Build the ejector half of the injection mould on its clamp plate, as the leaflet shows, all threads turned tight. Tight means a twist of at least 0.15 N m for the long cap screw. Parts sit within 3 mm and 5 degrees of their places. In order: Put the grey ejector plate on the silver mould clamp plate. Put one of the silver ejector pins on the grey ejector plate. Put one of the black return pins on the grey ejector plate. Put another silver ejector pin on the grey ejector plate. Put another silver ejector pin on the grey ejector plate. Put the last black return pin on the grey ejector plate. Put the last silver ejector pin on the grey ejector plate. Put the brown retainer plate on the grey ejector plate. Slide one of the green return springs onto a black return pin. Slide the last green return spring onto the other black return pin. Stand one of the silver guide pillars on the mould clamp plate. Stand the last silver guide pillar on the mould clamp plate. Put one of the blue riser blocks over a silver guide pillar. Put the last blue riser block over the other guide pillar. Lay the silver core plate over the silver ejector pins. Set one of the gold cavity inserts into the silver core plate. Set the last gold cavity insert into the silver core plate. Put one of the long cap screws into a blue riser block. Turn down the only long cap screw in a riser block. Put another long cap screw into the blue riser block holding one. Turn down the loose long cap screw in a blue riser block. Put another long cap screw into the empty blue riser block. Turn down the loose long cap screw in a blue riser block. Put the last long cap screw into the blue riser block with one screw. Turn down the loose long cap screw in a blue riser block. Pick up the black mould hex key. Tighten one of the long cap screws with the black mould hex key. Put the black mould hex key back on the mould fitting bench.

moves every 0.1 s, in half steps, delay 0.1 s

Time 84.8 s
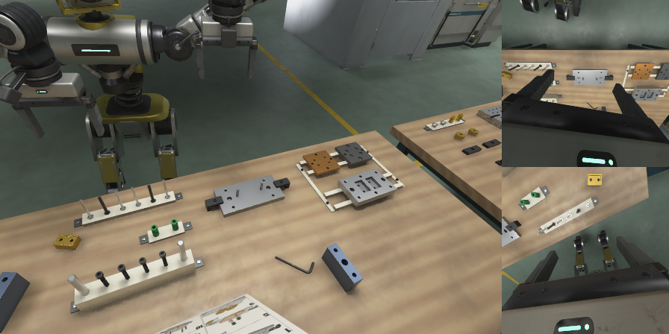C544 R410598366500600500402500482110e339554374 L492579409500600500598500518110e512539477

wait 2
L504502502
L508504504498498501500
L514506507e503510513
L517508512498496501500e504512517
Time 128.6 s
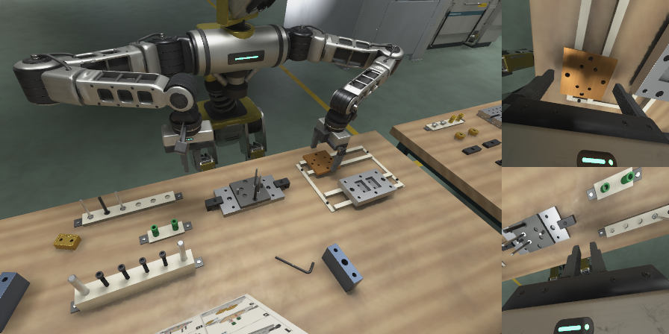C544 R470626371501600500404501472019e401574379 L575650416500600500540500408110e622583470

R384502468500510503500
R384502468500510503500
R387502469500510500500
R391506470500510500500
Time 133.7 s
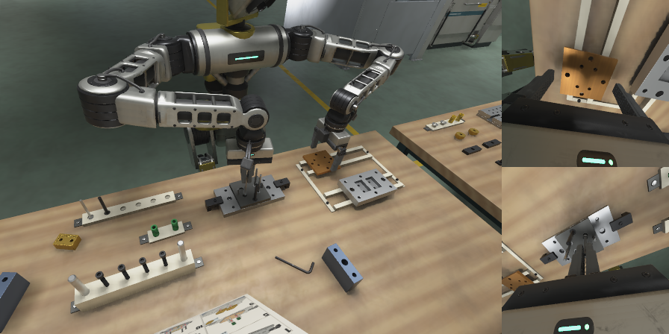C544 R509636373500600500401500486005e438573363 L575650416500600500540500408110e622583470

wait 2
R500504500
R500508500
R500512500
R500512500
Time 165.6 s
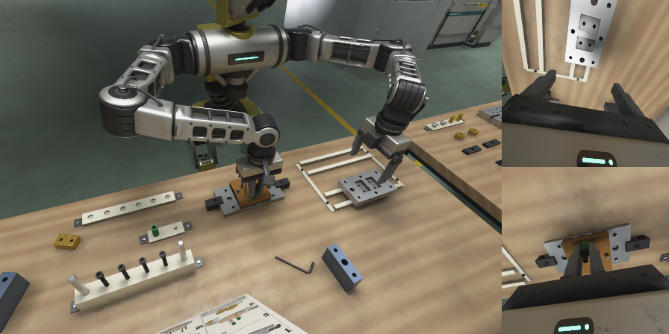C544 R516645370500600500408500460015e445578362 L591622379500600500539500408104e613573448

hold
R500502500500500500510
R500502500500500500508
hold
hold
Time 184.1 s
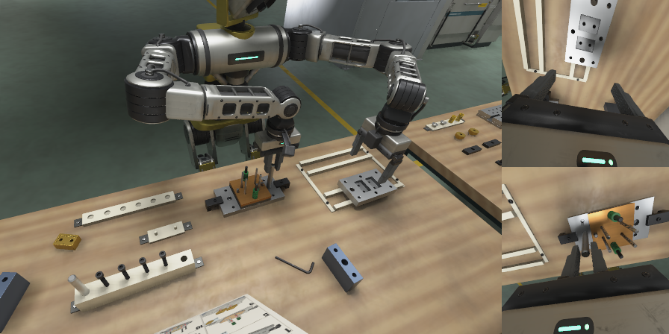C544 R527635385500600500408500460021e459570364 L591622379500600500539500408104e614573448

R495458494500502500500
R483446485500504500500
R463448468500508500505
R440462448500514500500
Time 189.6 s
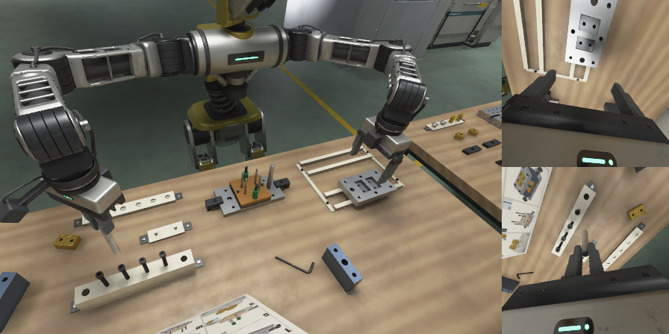C544 R445614324499600499407500537013e400571380 L591622379500600500539500408104e613573448

R576510603
R579510600
R583512595e518488488
R589512590
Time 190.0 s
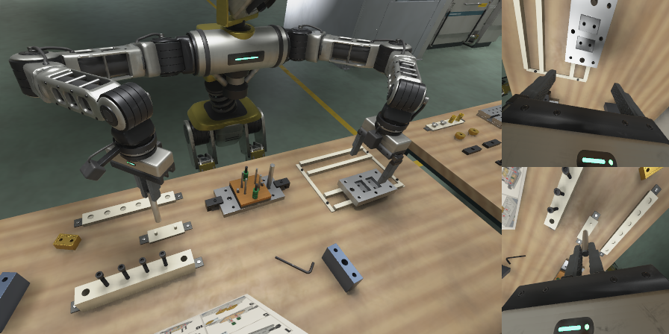C544 R462616345499600499407500537013e400570380 L591622379500600500539500408104e613573448

R595512585
R600514578
R601518570
R597524562e582480461
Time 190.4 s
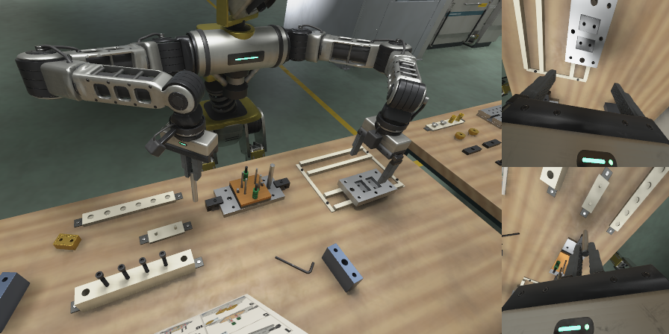C544 R479619360499600499407500537013e409568375 L591622379500600500539500408104e613573448

R582532549e577492468
R560540536e561504476
R535540521
R515530509
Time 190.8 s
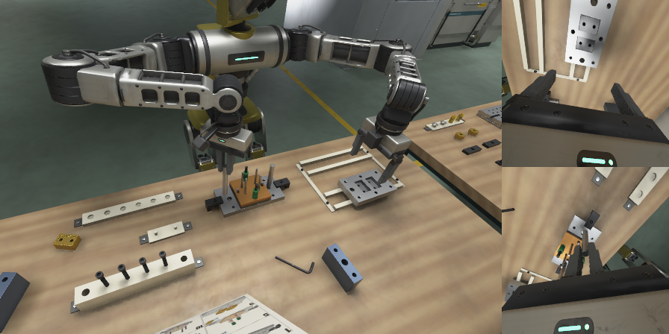C544 R496625371499600499407500537013e424566367 L591622379500600500539500408104e614573448

R504516502
hold
hold
hold
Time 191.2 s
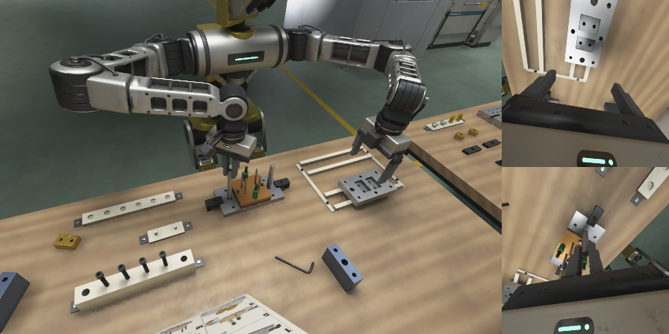C544 R498630372500600500407500537013e426568366 L591622379500600500539500408104e613573448

hold
R500504500
R500508500
R500510500
R500510500
R500510500
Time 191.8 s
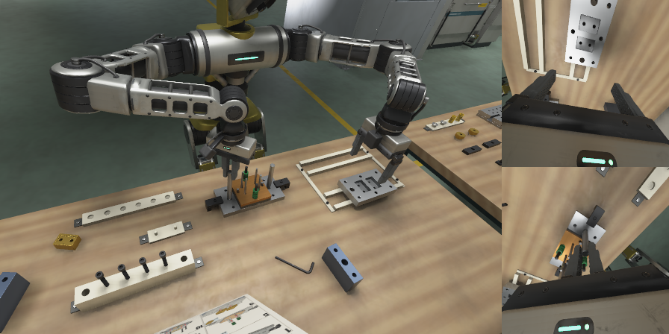C544 R498631372500600500407500537013e426569366 L591622379500600500539500408104e614573448

R500508500
R500504500
hold
hold
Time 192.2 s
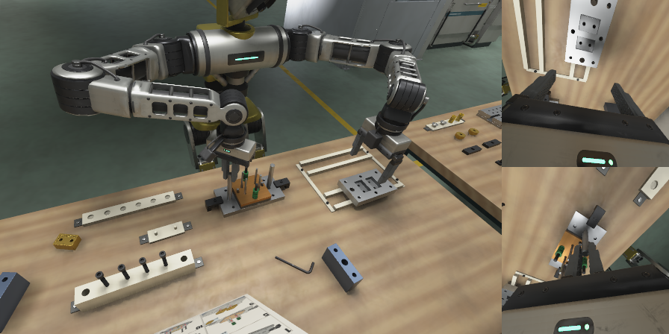C544 R498633372500600500407500537013e427569366 L591622379500600500539500408104e614573448

R500504500
R500510500
R500512500
R500508500
R500504500
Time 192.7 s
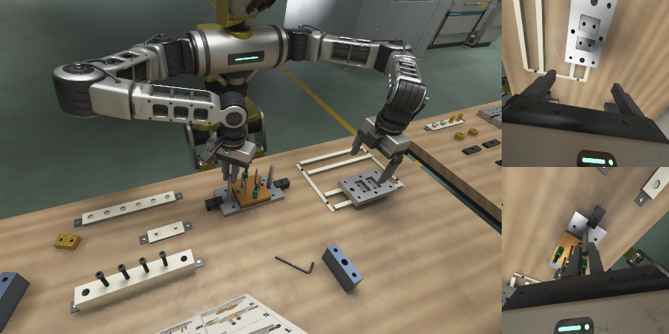C544 R498635372500600500407500537013e427570366 L591622379500600500539500408104e614573448

hold
hold
R500502500500500500510
R500502500500500500508
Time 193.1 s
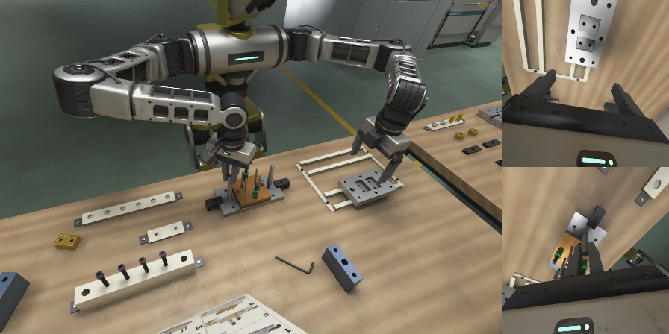C544 R498635372500600500407500537023e427570366 L591622379500600500539500408104e614573448

hold
hold
R500492500
R500476500
R495460497500504500500
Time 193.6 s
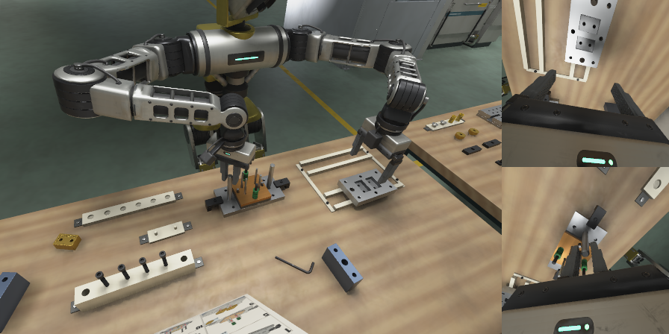C544 R498635372500600500407500537021e427570366 L591622379500600500539500408104e614573448

R485450491502510499500
R467454478504524499529
R447468463504540499500
R427486449503554497500e426504532
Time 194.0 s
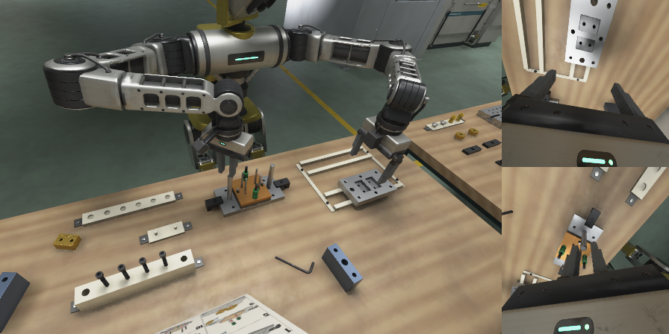C544 R495625370501600501411500545026e422567368 L591622379500600500539500408104e614573448

R412500440505564496500e419512540
R406508435505570496500e419518546
R403510432505572496500
R403510432503572495500
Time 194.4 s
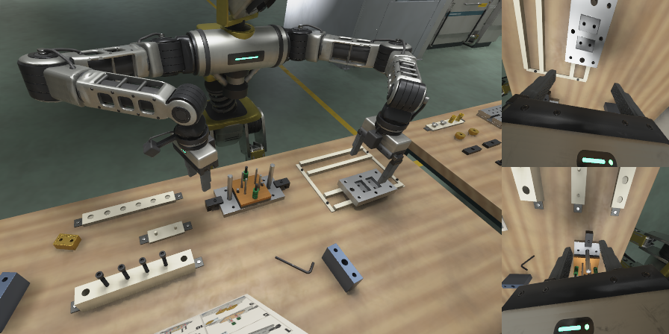C544 R477624358504600503439500579050e405570376 L591622379500600500539500408104e614573448

R403510432502572493500
R403510432501570494500
R403510432501570494500
R405510431499572496500
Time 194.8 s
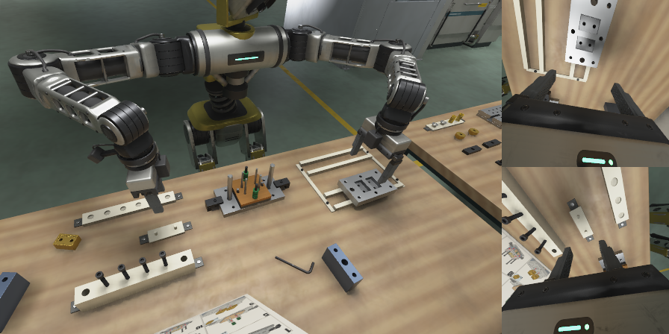C544 R453627342511599501494500600050e391576388 L591622379500600500539500408104e614573448

R403510429498572494500
R403510429498572494500
R401510429496572495500
R402510428495570494500
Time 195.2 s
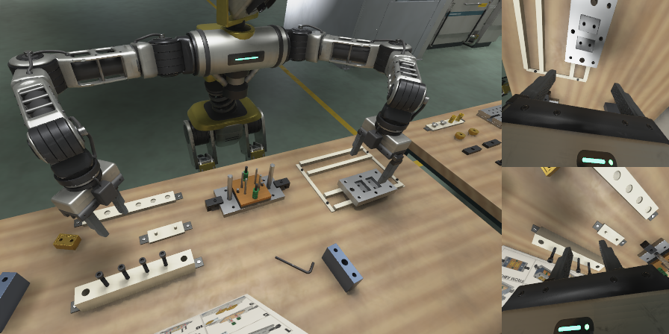C544 R433629327514599494546499589050e388578393 L591622379500600500539500408104e614573448

R401510429493570495500
R401510429495572497500e509494492
R402508428493572498500e515490483
R403510429492570499500
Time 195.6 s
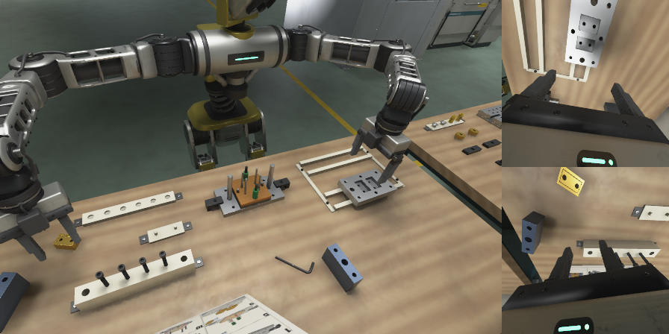C544 R411631312512598483585499553050e389578391 L591622379500600500539500408104e614573448

R406514432492566499500
R419524442494558499500
R439534454496544501500
R463538471496528501500
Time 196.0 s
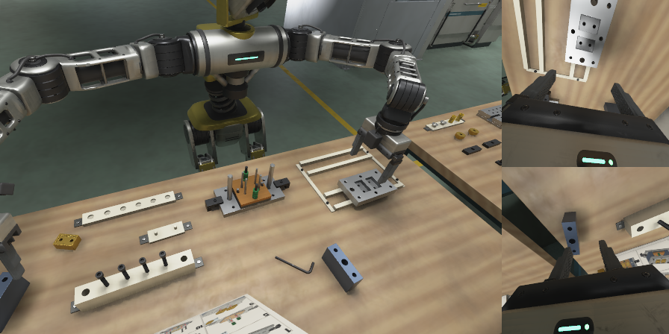C544 R392635299503597476600499510050e395578384 L591622379500600500539500408104e614573448

R483532485
R495522494498504501500
R502510496
hold
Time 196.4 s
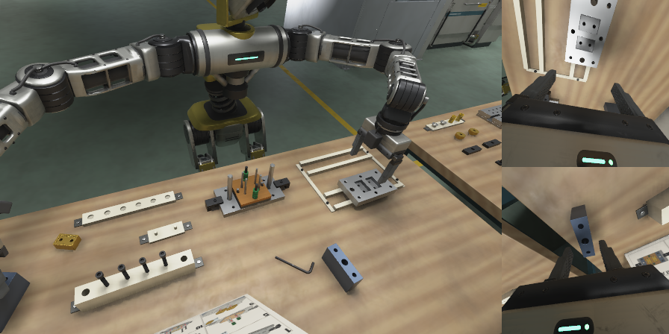C544 R388641297501597474600499501050e397580382 L591622379500600500539500408104e614573448

hold
hold
hold
R501508502 L494504487502510496460
R501518502 L489506470504522492460
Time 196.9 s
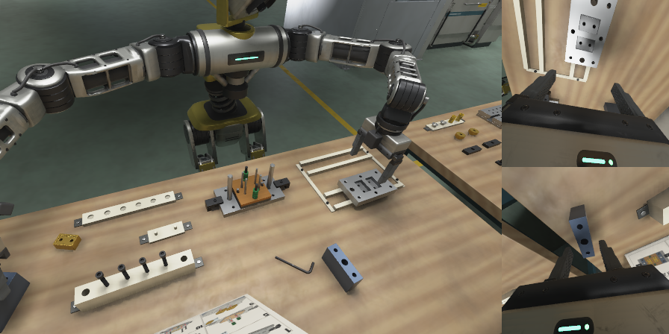C544 R388641296500597474600500501050e397580382 L591622379500600500538500408104e613573446

R500528500 L482510453503536487460
R500528500 L479514437503548485479
R500522500 L474518421502562477500
R500518500 L467518406500572474500
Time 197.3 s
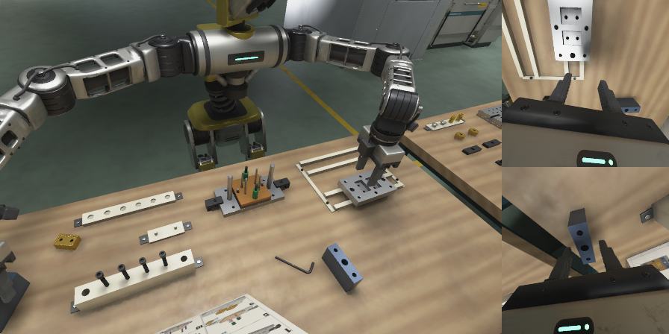C544 R388646297500597474600500501050e398581382 L588624370508600501515500401050e607573437

L464518395496578473500e422500427
R500502500500500500460 L463520391490580472500e426500441
R500500500500500500460 L462520387486580473500
R500500500500500500468 L459518386483580475500
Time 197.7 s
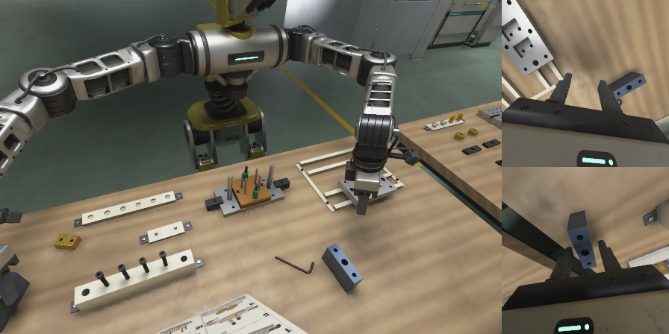C544 R388648297500597474600500500032e398582381 L580629349525596490461500408050e591574422

L460518394482576481500
L464520405482568484500
L473530429484550490500
R502498499 L481538451488534495500
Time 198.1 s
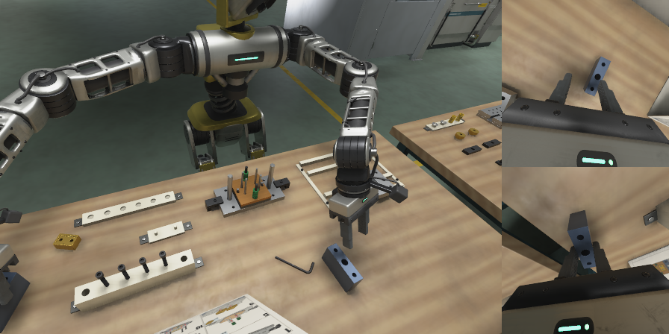C544 R388648297500596474600500500028e398582381 L571633327526590465419501442050e578579415

R503488500 L490536475492518496500
R505474503 L497528490
R517454512500498500500
R531442522498496501500 L501504502498500501500
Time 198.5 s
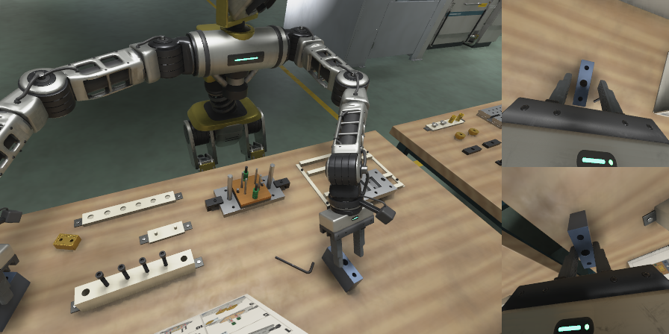C544 R389647297500597475600500501028e397582382 L568640320523587456411501455050e575584414

R553438537499494498500
R572446550499492498500 L501500502
R588456560499490498500
R598464567499490498500
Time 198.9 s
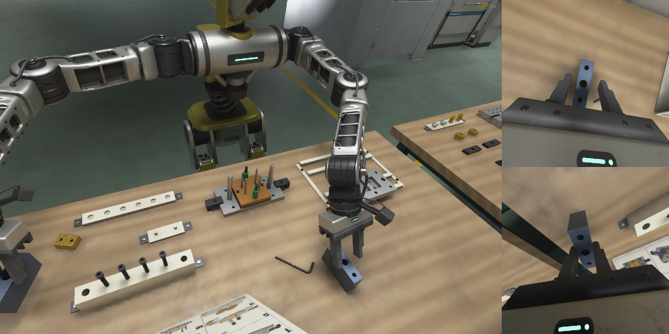C544 R399637304501597474600500505028e390579390 L568641320522587455410500455050e575584414

R604464570499490498500
R605464572500488500500
R605464572500488500500
R604466570500490497500
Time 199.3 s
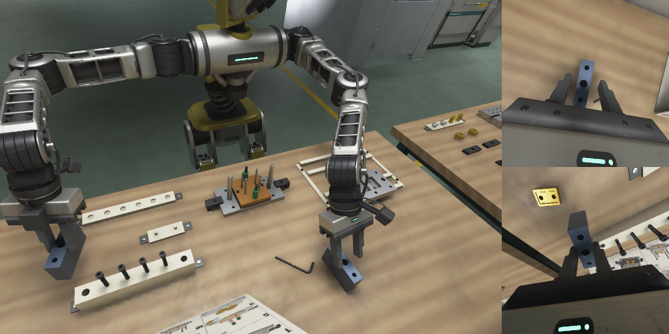C544 R420631318503597474599501512028e385580396 L569641320522587455411500455050e575584414

R604466570500490497500
R605464572500488500500e511486486
R605464572500488500500e521478475
R605464572500488500500e525476467
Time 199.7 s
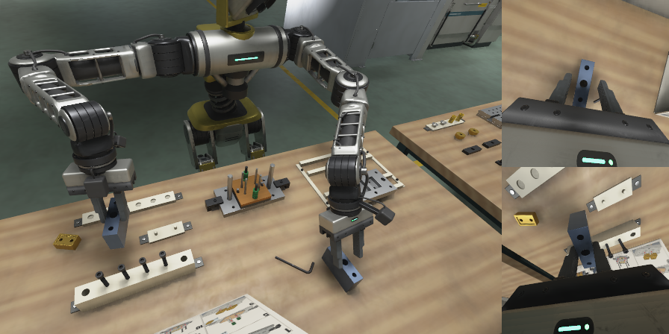C544 R444624335505597475598500521028e387577394 L569641320522587455411500455050e575584414

R603466573500488500500e531474462
R605466572499488498500e543468455
R605466572500490500500e555462447
R604466570500490500500e565462444
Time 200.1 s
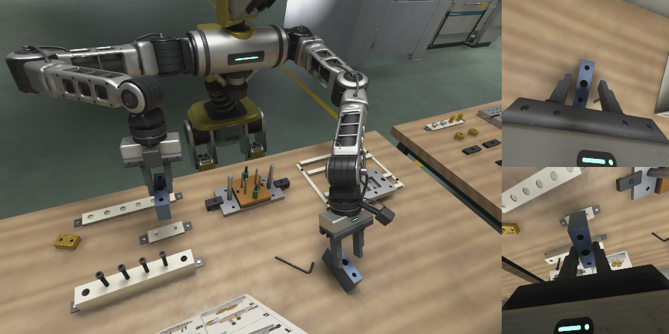C544 R466618349507597475596500529028e396571384 L569641320522587455411500455050e575584414

R601466570500488500500e574456448
R594470568502488499500e579456454
R586476561499490498500e576460461
R573486551499494498500e573468469
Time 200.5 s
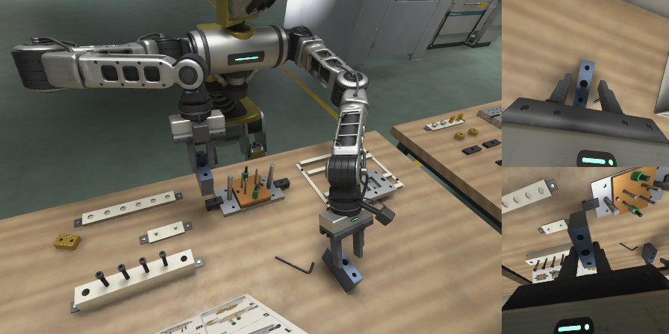C544 R484613362509597476594500535028e408564376 L569641320522587455411500455050e575584414

R557502538500494500500e562482475
R541516528e544492482
R523520515502498499500e525502490
R509516508e508508494
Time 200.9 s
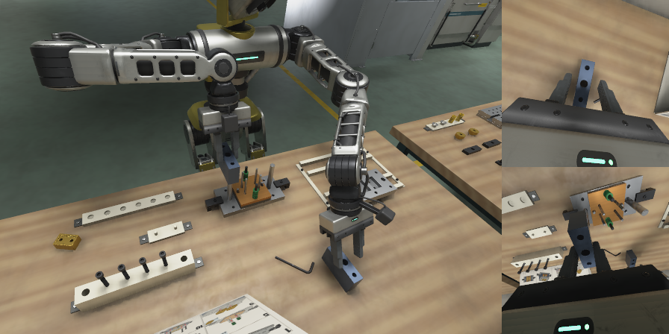C544 R498615371510597476592500539028e422561370 L569641320522587455411500455050e575584414

R501506502e502502499
Re498496501
hold
hold
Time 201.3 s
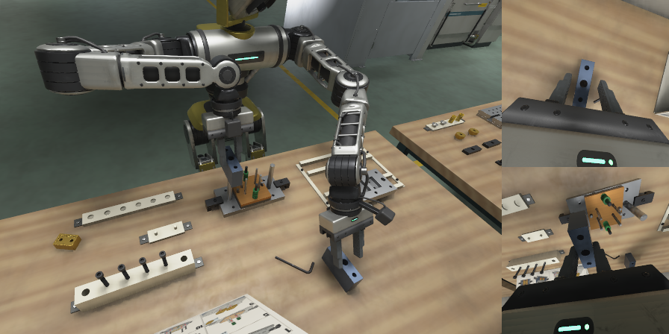C544 R498617371510597477592500540028e422561370 L569641320522587455411500455050e575584414

hold
R501500502497500500500
R501506502
R500508503
R498506501
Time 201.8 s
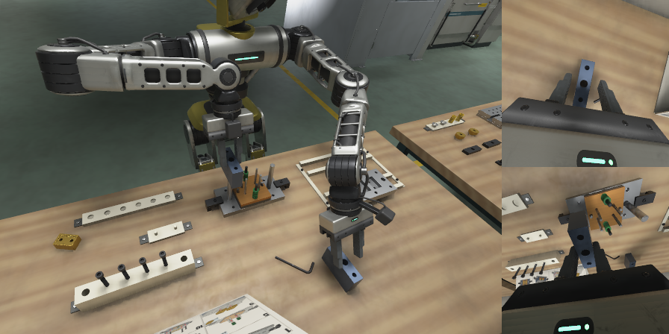C544 R498619371510596476592500540028e422562369 L569641320522587455411500455050e575584414

hold
hold
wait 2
R500504500
R500516500
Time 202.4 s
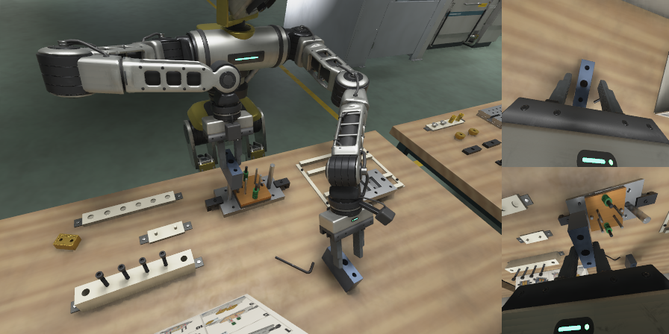C544 R498620371510597476592500540028e422562369 L569641320522587455411500455050e575584414

R500530503
R500538503
R500544503
R500546503
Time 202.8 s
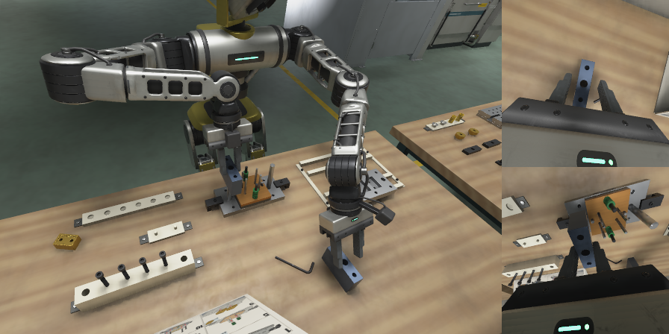C544 R498628371510596476592500540028e423567368 L569641320522587455411500455050e575584414

R500546503e509518495
R500544503e506518495
R500536500e507514496
R498526501
